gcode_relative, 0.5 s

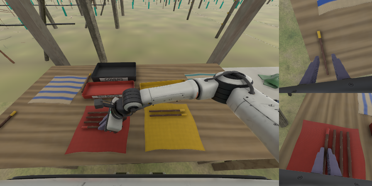R 326 183 21, -2 62 -79, 100 3 0, 11. L 321 688 83, 0 1 -100, -8 -100 -1, 40. Base. Head 0 49. Camera 148 0 466, 66 0 -75, 0 -100 0

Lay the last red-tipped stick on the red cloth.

T1 G91 G1 X0.0 Y0.0 Z0.0 A0.0 B0.0 C0.0 S8.3
T2 G91 G1 X-7.8 Y7.7 Z-5.5 A-0.4 B-0.2 C2.2 S40.4
